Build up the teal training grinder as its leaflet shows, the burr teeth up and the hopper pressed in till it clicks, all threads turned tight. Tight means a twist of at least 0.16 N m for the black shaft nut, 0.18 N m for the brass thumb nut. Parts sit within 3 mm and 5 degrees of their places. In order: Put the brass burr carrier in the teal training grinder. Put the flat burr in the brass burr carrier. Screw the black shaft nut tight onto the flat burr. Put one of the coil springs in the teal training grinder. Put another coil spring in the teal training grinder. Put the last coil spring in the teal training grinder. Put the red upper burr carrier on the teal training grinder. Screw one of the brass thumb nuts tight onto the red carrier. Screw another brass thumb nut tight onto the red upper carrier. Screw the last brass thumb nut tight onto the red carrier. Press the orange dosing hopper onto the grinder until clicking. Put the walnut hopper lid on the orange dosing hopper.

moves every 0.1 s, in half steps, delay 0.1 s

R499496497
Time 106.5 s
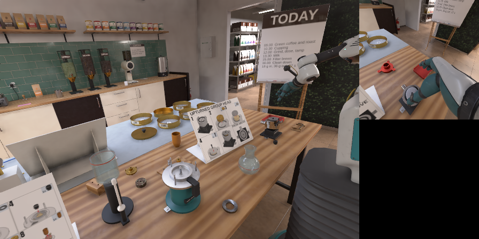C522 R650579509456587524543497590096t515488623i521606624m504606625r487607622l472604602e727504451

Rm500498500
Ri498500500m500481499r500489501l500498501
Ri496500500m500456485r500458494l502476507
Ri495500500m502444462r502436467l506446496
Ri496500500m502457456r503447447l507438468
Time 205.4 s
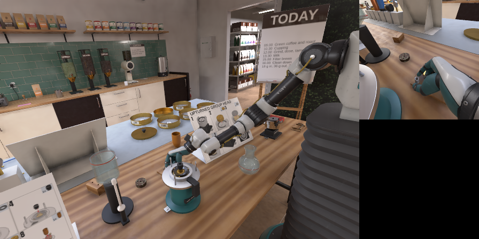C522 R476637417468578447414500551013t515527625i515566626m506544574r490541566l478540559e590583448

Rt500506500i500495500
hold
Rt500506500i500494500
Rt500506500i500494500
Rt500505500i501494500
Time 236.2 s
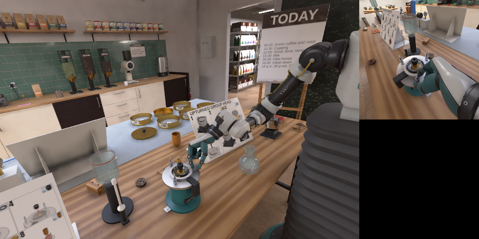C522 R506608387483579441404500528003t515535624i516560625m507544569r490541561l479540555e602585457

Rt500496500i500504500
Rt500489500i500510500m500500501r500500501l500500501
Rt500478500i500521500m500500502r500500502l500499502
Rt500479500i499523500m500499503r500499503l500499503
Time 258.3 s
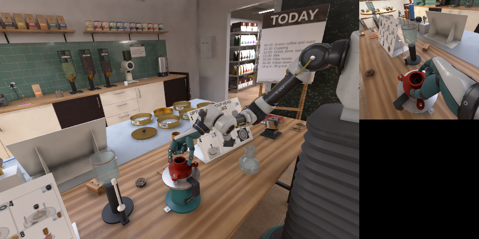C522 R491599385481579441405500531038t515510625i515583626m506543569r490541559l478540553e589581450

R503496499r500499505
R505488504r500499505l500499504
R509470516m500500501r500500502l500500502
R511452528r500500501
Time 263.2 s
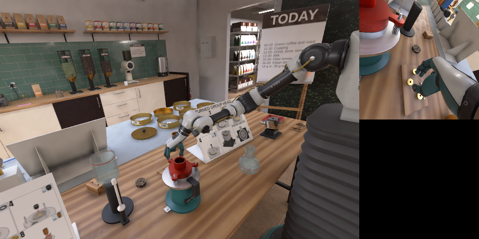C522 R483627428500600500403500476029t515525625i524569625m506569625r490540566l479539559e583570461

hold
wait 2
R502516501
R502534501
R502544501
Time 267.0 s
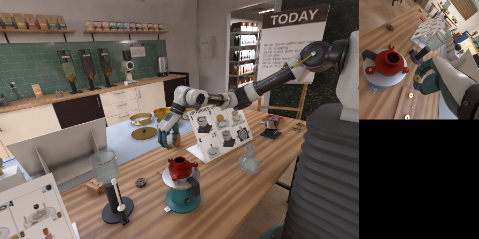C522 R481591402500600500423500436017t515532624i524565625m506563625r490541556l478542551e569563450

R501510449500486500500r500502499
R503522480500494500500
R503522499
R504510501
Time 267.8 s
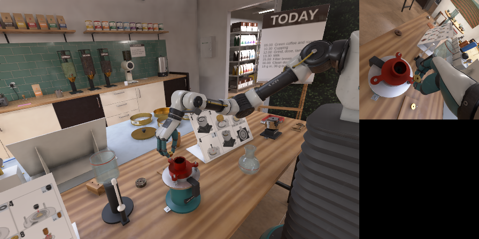C522 R481596395500600500428501431017t515532624i524565625m506563625r490543556l478542551e568567442

R504496499
hold
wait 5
R504494499
hold
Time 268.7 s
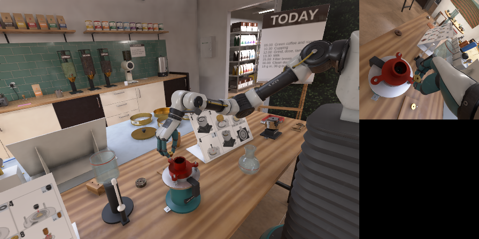C522 R481596395500600500427500431017t515532624i524565625m507563625r490543556l478542551e569567443

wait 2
R502498501
R502500501
R504504501
R504506501
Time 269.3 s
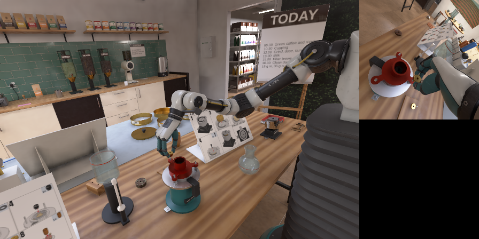C522 R481596396500600500427500431017t515532624i524565625m506563625r490543556l478542551e569567443

R504506501
R503506499
R503506499
R503506499
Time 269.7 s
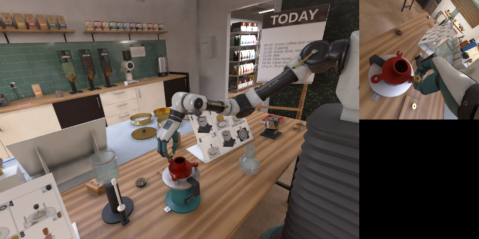C522 R481598396500600500427500431017t515532624i524565625m506563625r490543556l478542551e569568443

R504508499
R503510499
R503508499
R504502499t501510498m499494498
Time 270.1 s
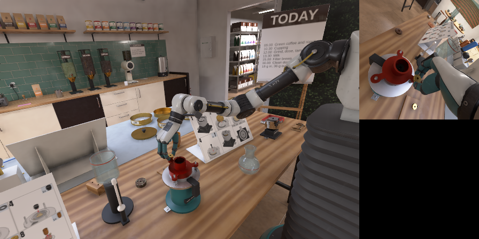C522 R481600396500600500428500431017t514532624i524565625m506563625r490543556l478542551e570568443

hold
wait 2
Rt501506498i499496499m500496498
R506498496t500501500i500499500m500499500
R516498487t500498500i500502500m500502500
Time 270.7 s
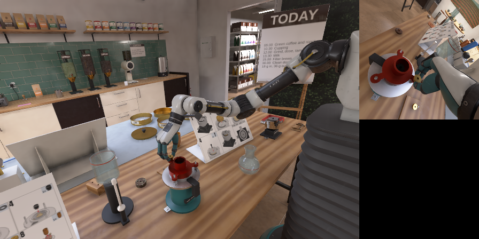C522 R481600396500600500427500431017t514532625i524565625m506563625r490543556l478542551e570569442

R527498478t500497500i500504500m500504500
R541498487t501497500i500504500
R542496507i501500500
R518496528i500497500
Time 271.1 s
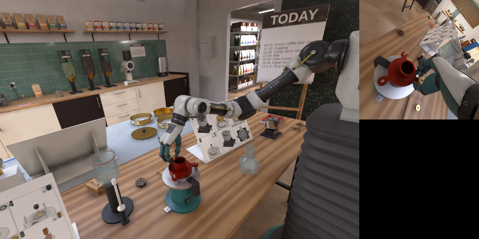C522 R485601393500600500427500431025t514529625i524569625m506569626r490543556l478542551e572571444

R485496541i500497500m500494498
R462498550500500500500m499491498
R452498550m498485497
R446500521m498481496
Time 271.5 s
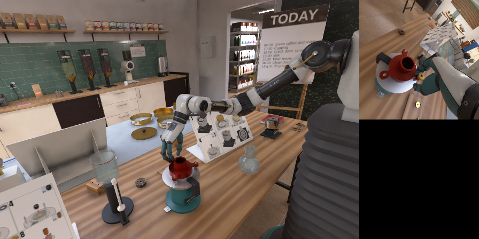C522 R483600398500600498429499430032t514528625i527573626m507577627r490543556l478542551e570566448

R446500480i496488498m499490497
R481496448i498491498m499500500
R520492446t501498500i499499500m500504501r500498504l500498504
R543492452i500502501m501505502r500499504l500499503
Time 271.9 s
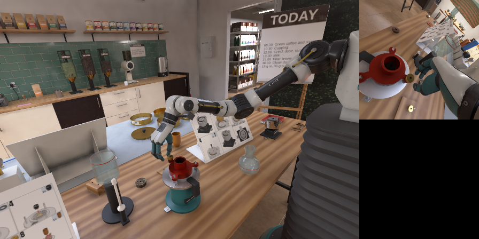C522 R475601397501600499428500431021t514528625i524565625m505562624r490543556l478542551e566567437

R549494460m501503501r500499503
R557494491t512506499r500500502l501500502
R555496529t509509499r500500502
R524498551t502503500l500500502
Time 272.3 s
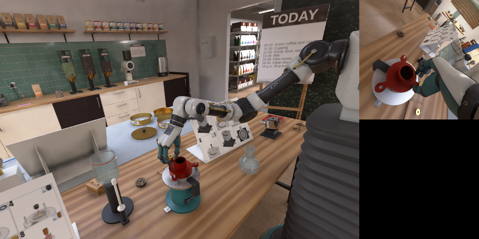C522 R485601391500600500428500431027t515526624i524567626m506567625r490541560l478540555e573571445

R486496550t499500500r500500502l500500502
R464498553r500500502
R454500551m497488497r500500502l500500502
R446500519i498497499m497483496r500500502
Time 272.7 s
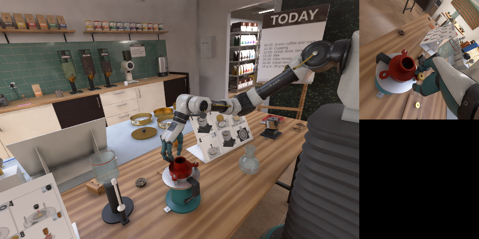C522 R484600397500600499429499430034t516527624i526570626m508580628r490541562l478540557e572567449

R446500478i496488498m499491497
R481496448i498492498m500499500r500499501l501499501
R518494445i500498500m501503501r500499501
R541494451i500501500r500499501
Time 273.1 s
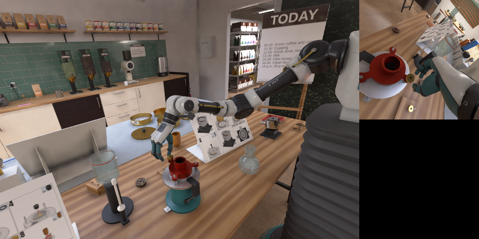C522 R475601395501600500428500431024t514526624i524566625m506564624r490541564l478540558e567568437

R547494458r500500501l500500501
R557496491t510508500i500501500r500500501
R555496531t507510499
R524498551t502502500
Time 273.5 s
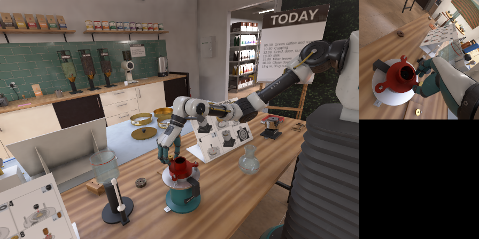C522 R485601391500600500428500431026t515526624i524567625m507567625r490541565l478539559e573571445

R486496550t499500500
R462498552
R451500552m497490497
R444500520m497483496
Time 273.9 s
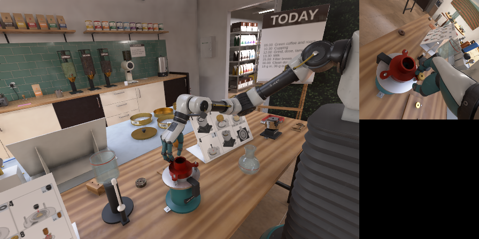C522 R484600397500600498429499430033t516527624i525570626m509580628r490540566l478539559e572567449

R446500480i496488499m498490497
R481496448m499499500
R520494446i500499500m500503501
R541494451
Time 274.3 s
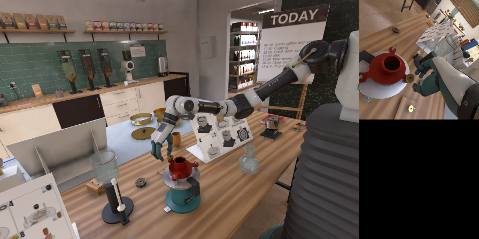C522 R475601397501600499428500431023t515527624i523566625m505564624r490540566l478539560e566567437

R547494458
R555496490t511507500
R555496531t508510499
R525498554t502502500
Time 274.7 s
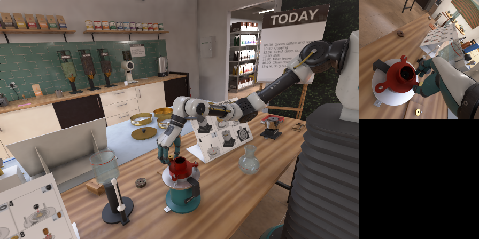C522 R485601391500600500428500431027t515526624i524567625m506567625r490540566l478539560e573571445

R488496551t499500500
R462498552
R452500550m497488497
R444502520m497483496
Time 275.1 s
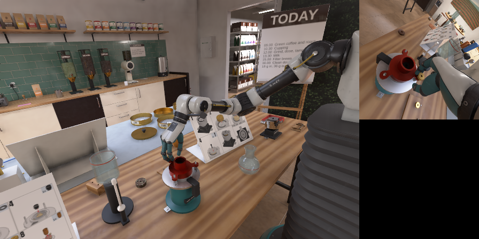C522 R483600398500600499429499430034t516527624i527574626m507577627r490540566l478539560e571566449

R446502480i496488498
R481496448m500499500
R520492446i500499500m501503501
R541494451
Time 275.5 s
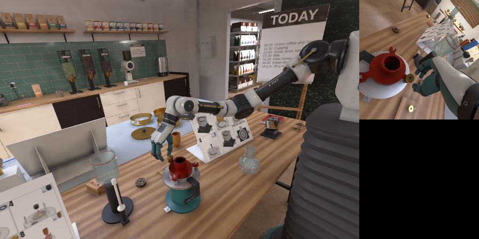C522 R475601397501600499428500431024t515527624i523566625m505564624r490540566l478539560e566567437

R547496458
R555496490t510508500
R555496531t507510499
R523498553t501502500
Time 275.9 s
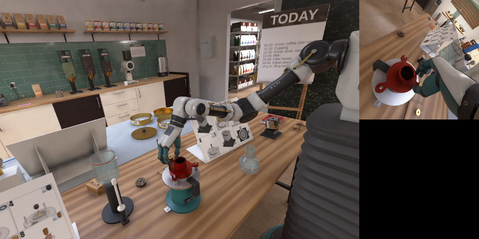C522 R485601391500600500428500431026t515526624i524567625m506567625r490540566l478539560e573571445

R488498551
R462498552
R452500550t499499500m497489498
R444502520m497483497
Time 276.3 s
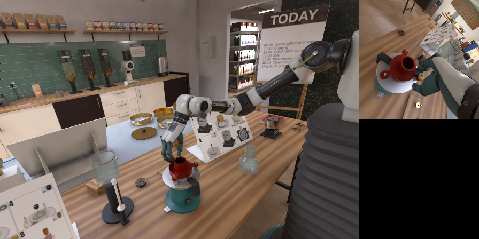C522 R483601398500600498429499430034t516527624i527573626m508578627r490540566l478539560e571567448

R442500483i496490498m498488497
R479498452i497491498m500499499
R520494446i499499500m500503501
R541494451
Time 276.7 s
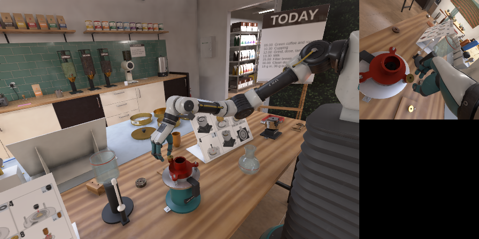C522 R475601397501600499428500431023t515526624i524566625m505563624r490540566l478539560e566567437

R547494458
R557496489t511506500
R557496530t510510499
R524496551t502503500
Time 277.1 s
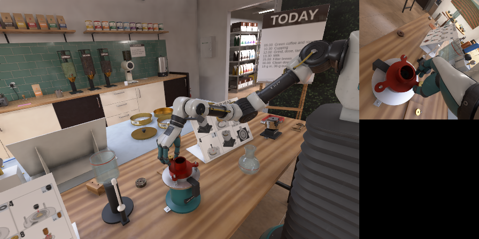C522 R484601390500600500428500431028t514524625i523567625m506567626r490540566l478539560e571572439

R486496550
R462498552t498499500m499494498
R452500550m498489497
R442500519m497483495
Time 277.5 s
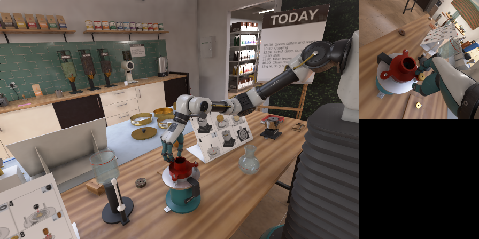C522 R484601397501600498429499429032t516527624i526568626m508579628r490540566l478539560e571567448

R433498490m498484495
R473500458i497492498m499495498
R515494448i500499499m500502501
R544494450m501504502
